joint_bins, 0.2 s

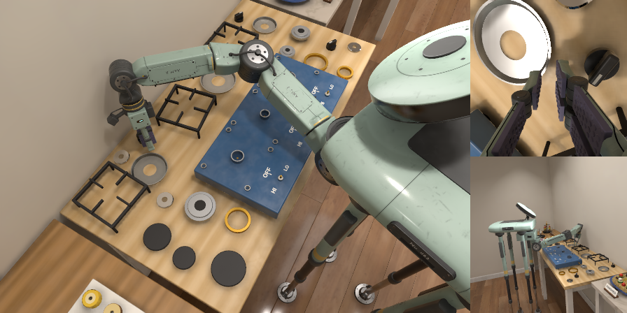R joints 4 106 -93 71 -58 94 -5, 683 344 49, -26 8 -96, 92 -29 -27, 17. Torso joints 603. Base. Camera 59 518 983, 38 -32 -87, -65 -76 0

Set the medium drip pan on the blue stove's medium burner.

124 128 126 124 129 123 143 35 128 128 128 128
